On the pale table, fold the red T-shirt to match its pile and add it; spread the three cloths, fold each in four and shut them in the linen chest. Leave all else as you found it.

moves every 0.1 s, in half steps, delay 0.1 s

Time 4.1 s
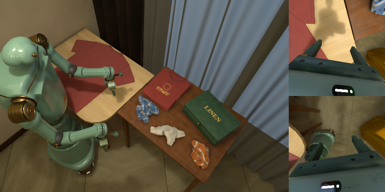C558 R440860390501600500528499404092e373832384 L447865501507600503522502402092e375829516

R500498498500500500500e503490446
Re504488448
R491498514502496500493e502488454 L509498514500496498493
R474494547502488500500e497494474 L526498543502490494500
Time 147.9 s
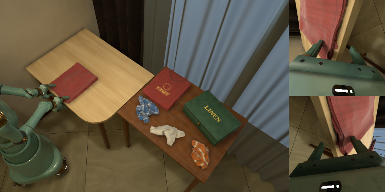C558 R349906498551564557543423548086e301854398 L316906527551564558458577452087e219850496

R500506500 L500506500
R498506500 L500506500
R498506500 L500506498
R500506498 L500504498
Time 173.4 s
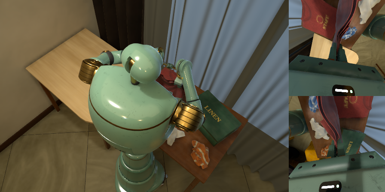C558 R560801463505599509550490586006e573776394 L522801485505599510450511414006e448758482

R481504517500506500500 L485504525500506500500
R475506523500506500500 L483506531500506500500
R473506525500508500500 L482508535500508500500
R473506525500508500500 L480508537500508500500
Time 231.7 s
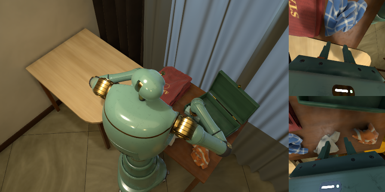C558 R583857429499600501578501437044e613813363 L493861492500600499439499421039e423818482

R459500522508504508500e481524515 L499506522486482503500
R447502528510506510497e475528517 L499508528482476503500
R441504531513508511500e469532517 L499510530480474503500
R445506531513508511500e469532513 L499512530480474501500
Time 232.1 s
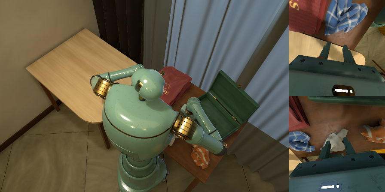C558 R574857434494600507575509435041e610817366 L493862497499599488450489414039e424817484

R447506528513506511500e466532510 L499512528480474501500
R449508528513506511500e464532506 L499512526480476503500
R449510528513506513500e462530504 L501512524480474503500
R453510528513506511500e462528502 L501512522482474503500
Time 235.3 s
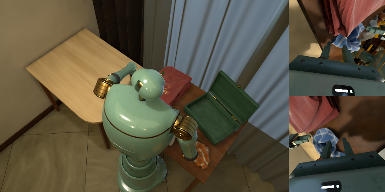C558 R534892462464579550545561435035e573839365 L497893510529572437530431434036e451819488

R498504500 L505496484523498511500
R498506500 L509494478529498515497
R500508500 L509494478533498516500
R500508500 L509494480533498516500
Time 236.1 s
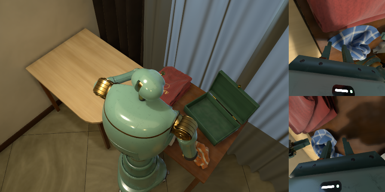C558 R534895463464579550545561435035e572839366 L499891503510597477543475413033e432824479

R498502502502500500500 L500500498533498516500
R498502502 L500500502531498515500
R494500506 L500500502520500509500
R489498515 L500504500510500506500
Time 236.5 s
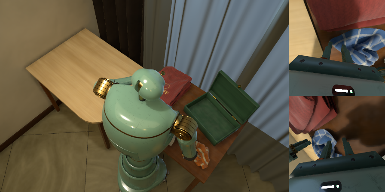C558 R534896463464578551546562436035e572839367 L500891503501600498546498411030e432825478

R483498523 L498508500
R481498525500500500494 L498512500
R487498519 L500512500
R494500508500500498488 L500512498
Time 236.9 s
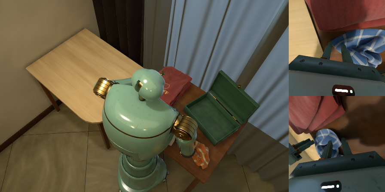C558 R530895468464578551545562436029e569840370 L499893503500600500546500411030e433826477

R500498500 L500516498
R502498496500500500492 L500518498
R504500494 L500516500
R504500494 L498514500
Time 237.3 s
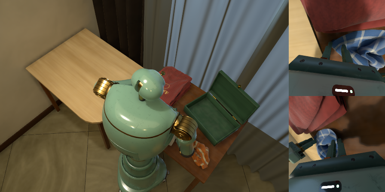C558 R530895468465579550546562436009e569840371 L499897503499600500546500411030e434827477

R504500494 L500512500
R504500494500500500491 L500510500
L500506500
R502500498 L500504500
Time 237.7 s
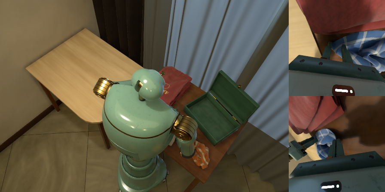C558 R531895467464579550546562436002e569840370 L499900503499600500546500411030e435827476

hold
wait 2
L500500500
R500500500 L500504500
L500506498
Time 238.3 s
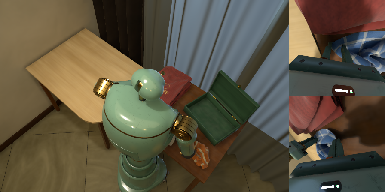C558 R531895467464579550546562436002e570840370 L499900503500600500546500411030e435827476

L500506498
L500506500
hold
hold
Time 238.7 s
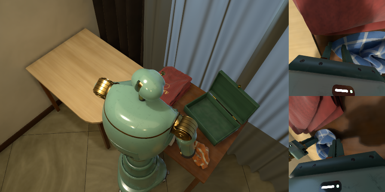C558 R531895467464579550546562436002e569840370 L499901503500600500546500411030e435827476

hold
R500500500 L500506498500500500492
L502504494
L504504492500500500494
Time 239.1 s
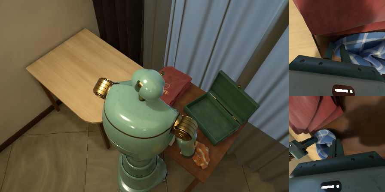C558 R531896467464579550546562436002e569840370 L499901503499600500546500411022e435827476

L504504492
L502506492498500500494
L502506492
L504504490500500500496
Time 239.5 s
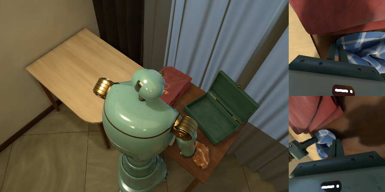C558 R531896467464579550546562436002e569840370 L500901502499600500546500411011e436828475

L504506490
L502506492500500500495
hold
L500504494
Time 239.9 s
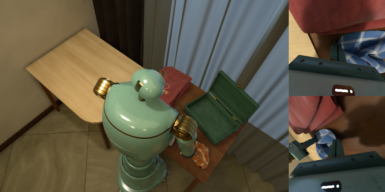C558 R531896467464579550546562436002e569840370 L501901501499600500546501411002e436828475

hold
L500506496
hold
hold
R500492500 L498496496
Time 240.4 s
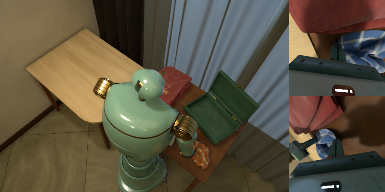C558 R531896467464579550546562436002e570840370 L501901500499600500546501411002e436828475

R500484500 L498486496
R500476500 L496470496
R500470500500498500500 L496458494
R500468500500494498500 L498458496500504500500
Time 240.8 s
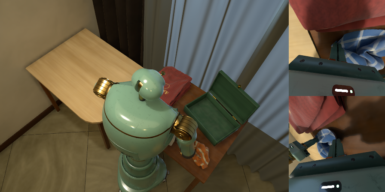C558 R531892467464579550546562436002e570840369 L500896500500600500546500411002e433827476

R500468500502488494500 L498460500500506500500
R498470498502480492500 L500464500500510498500
R500474498503472488500 L500468500500514498500
R502474500503470486500 L502468500500516498500
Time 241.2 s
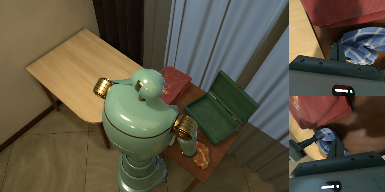C558 R531885466463580547556560443002e574839372 L500888499501600501541500409002e431825478

R500474500503470486500 L502468500500518498500
R502474500503468486500 L500468500500518498500
R502474498501468486500 L500470500500516496500
R504474500501468488500 L502470500502516496500
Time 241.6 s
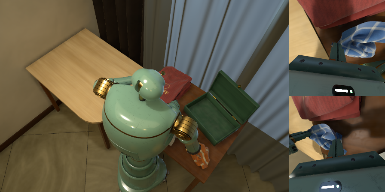C558 R532880466462583541574554459002e580837377 L500881499502600501529500404002e429823480

R504476502503468488500 L502470500502516498500
R506476502503470486500 L502470500500516498500
R506476500503470486500 L502470498500516498500
R508474502503468486500 L502470500502518498500
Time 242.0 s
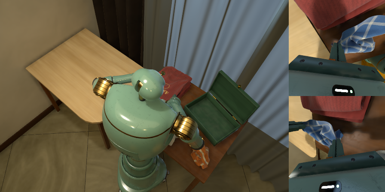C558 R533875466462586534585548476002e584835382 L501876499505600501518500402002e428821482

R508476502503468486500 L500472500502518498500
R508476504503470486500 L502474500500516498500
R508476504503470486500 L502472498500516498500
R508478504503468486500 L502474500500516498500
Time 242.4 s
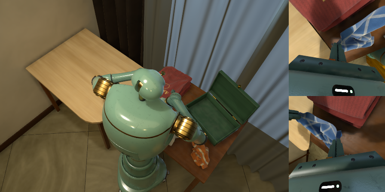C558 R535869467464589527593537501002e590830390 L501869499507600501504501400002e426818485

R510480504503468486500 L502476500502516496500
R510480504503470486500 L504476500502516496500
R512478505503470486500 L504476498502516498500
R512480505501470486500 L502478498500518498500
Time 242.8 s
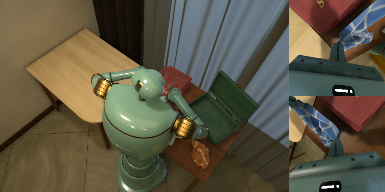C558 R537865468468592522593526524002e593826397 L502863499509600502492502400002e426816486

R514480505501468486500 L502480500500518498500
R514480507503468486500 L504480500500516498500
R514482507503470486500 L504482500502516498500
R514482505503470486500 L504484500502516498500
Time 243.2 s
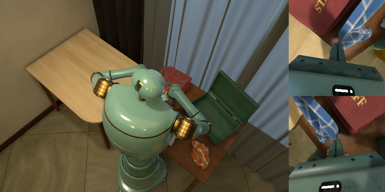C558 R540861469473595517588517543002e595823401 L502860499511599501481503402002e426814488

R514482507503468486500e505486520 L504484498500516496500
R516484507503470486500 L504486498500516496500
R516486507503470486500 L504488500502518498500
R518486507503468486500 L504488500502518498500e502502498
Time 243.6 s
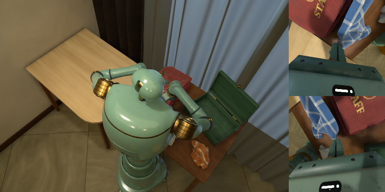C558 R544857471480597514576506565002e597818407 L503856499513599500468504405002e425813489

R518486509503470486500 L504490500502516496500
R519486511503470486500 L504492500502516496500
R516488509503470486500 L504494500502516498500
R514492507503476488500 L504496500500512500500
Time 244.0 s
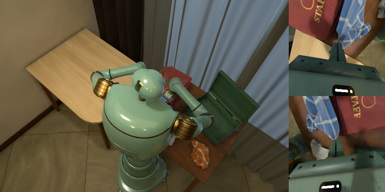C558 R548854473488598513559497581002e598814411 L504854499515599499456506410002e425813488

R512494505502484492500 L504498500500508500500
R506496502502492496500
hold
hold
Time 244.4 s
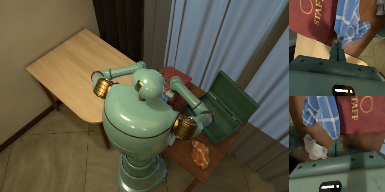C558 R550853474491599513550493586002e599813412 L505854499516599499452506413002e426813489

L498500498500502500500
hold
hold
L500498500
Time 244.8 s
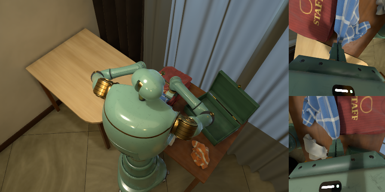C558 R549853474491599513550493586002e599814412 L505854499516599498451506413002e426813489

R500496500 L500494500
R500486500e510472506 L500486500e495472512
R500472500e516448507 L498474500e491448516
R502460500e514434507 L498462500e493434514
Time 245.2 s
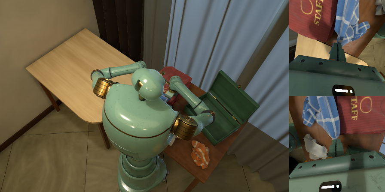C558 R549850474491599513550493586002e601808413 L505851499516599499451506413002e425808491

R502452498e514428505 L498452498e495432514
R500448498e512428507 L500446500e497432512
R500448498e508432506 L500448500e496436510
R500456498e504442504 L498456500e496444506
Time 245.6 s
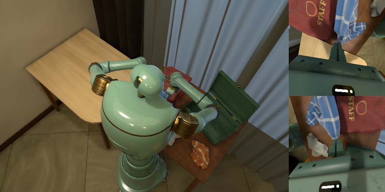C558 R550839474491599513550493586002e603793414 L505840499516599498451506413002e424793493

R500460498e504446502 L498458500e496448504
R500458500e504446502 L500458500e498448504
R500460500e502450502 L500460500e498452502
R502460500e502450502 L500460500e498452502
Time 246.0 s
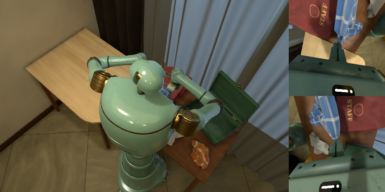C558 R549830474491599513550493586002e604781415 L505831499516599498451506413002e424782494

R502460498e502448502 L498460500e498452502
R500458498e502446502 L498458500e498450502
R500460500e500448502 L500460498e498450502
R500458500e502446502 L500458498e498448504
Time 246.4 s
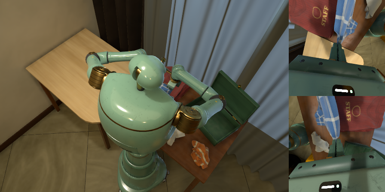C558 R550822474491599513550493586002e604770415 L505823499516599498451506413002e424771495

R500456498e502446504 L500456500e498448504
R500458498e502448502 L498460500e498450504
R500462498e502448502 L500462500e498450502
R500470500e500452502 L500470500e500454500
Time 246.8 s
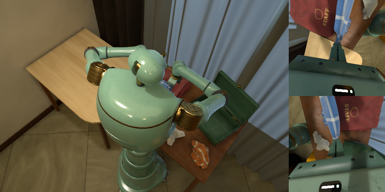C558 R550814474491599513550493586002e605762415 L505815499516599498451506413002e424763495

R500480500e502464502 L500480500e500466502
Re502480504 Le498482504
hold
hold
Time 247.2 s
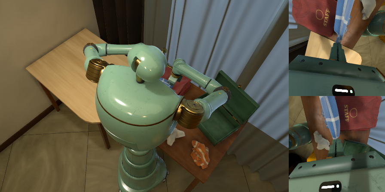C558 R550811474491599513550493586002e605754416 L505812499516599498451506413002e424756496

hold
hold
hold
hold
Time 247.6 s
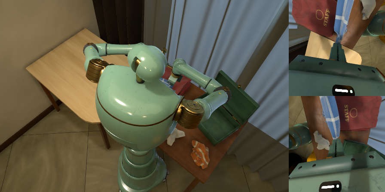C558 R550811474491599513550493586002e605754416 L505811499516599498451506413002e424756496

hold
hold
hold
hold
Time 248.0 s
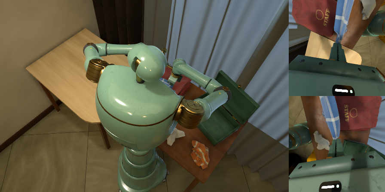C558 R550811474491599513550493586002e605754416 L505811499516599498451506413002e424756496

hold
hold
R508496498 L506494500502500500500
R518490497502500498500 L514488499504500498500
R530482499506500496500 L526482499506498498500
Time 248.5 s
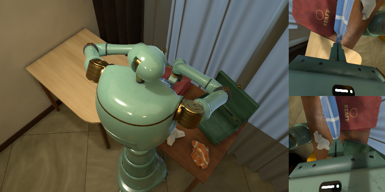C558 R550810474491599513550493586002e606754415 L505811499516599499451507413002e424756496

R538478498508500494500 L532476501508498496500
R542476498508500494500 L536474500510498496500
R544474496508502496500 L536474500510498496500
R542476496508502496500 L534474500510500498500
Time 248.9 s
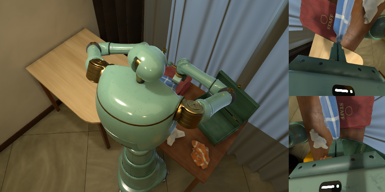C558 R559805474495598519550486586002e612750410 L513806499519598505453514413002e431755498

R542476498508502494500 L534474500510500498500
R544476498508502494500 L536472500510498496500
R542476498508500494500 L534474502508498496500
R532480497506500494500 L526480501508498498500
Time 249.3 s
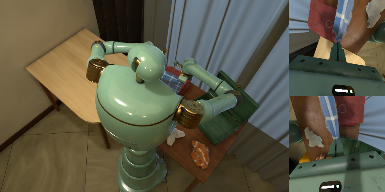C558 R567800473498597525551479584002e616747404 L521800499522597511454521413002e438754500

R524486497 L518486501
R512494497 L506492502504500500500
R504498500500502498500 L500496502502500500500
hold
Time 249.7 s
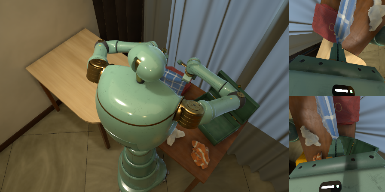C558 R571798473499596527550477583002e618746403 L525798499523596514455524414002e440753500

hold
hold
B496501500
B486503498
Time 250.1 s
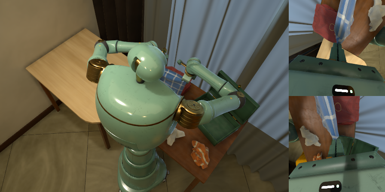C558 R571798473500596528551476583002e618746403 L525798499524596514455524414002e440753500

B472505496
B459507494
B450509492
B444511491
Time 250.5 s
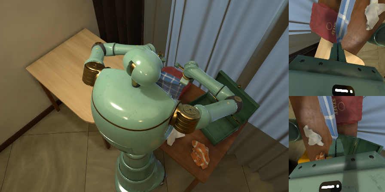C558 R566798465500596527551477583002e610746393 L519798491524596514454523414002e434753492

B440512491
B441511492
B446510492
B456508493
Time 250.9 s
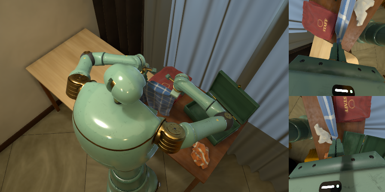C558 R550798443501596527553476581002e594746370 L505798471524596513452524415002e420753474

B466506495
B480504497
B492502499
B496504499
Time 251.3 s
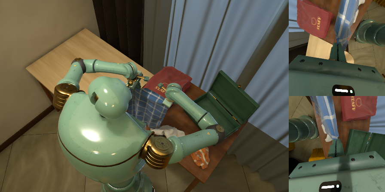C558 R540797429502596528555476580002e583746357 L495798458525596513451524416002e412753464

B494508497
B491513495
B487518493
R496498496500500498500 B484522491
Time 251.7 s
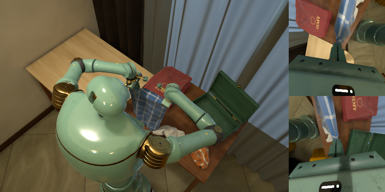C558 R537798429502596527556476580002e577746355 L492798458524596513450524417002e406753464

B481526490
B478530489
B476532488
B475535487
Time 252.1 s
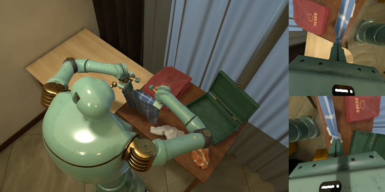C558 R525798426502596528558476578002e561746350 L481798456525596512447524418002e394753465

B474536486
B473537486
B472538486
B473537486
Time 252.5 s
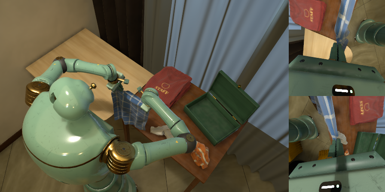C558 R510798422504596527561476576002e546746346 L467798454525596511444524420002e383753466

B474535486
B475534487
B477531488
R502502500 B480528490
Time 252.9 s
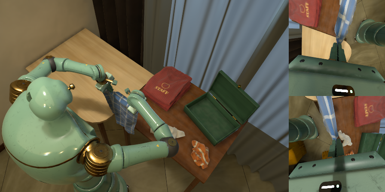C558 R493798419505596527564476573002e527746341 L451798453526596510441524423002e369753468

B483524491
B485520492
B488515494
B492510496
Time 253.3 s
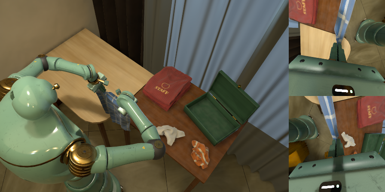C558 R481798418506596527566476571002e511746339 L440798453526596509439524425002e357753470

B496505498
B499503500
B500505500
B500510500
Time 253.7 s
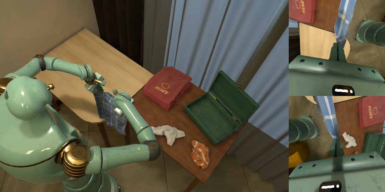C558 R478798417506596527566476571002e509746339 L438798452526596509439524425002e356753471

B500515500
B500520500
B500525500
B500530500
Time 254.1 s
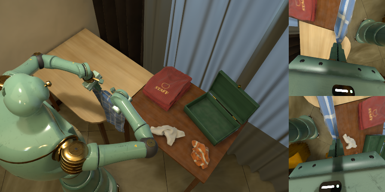C558 R473798422506596527566476571002e502746345 L432798457526596509438524425002e349753477

B500534500
B500537500
B499542499
B499546499
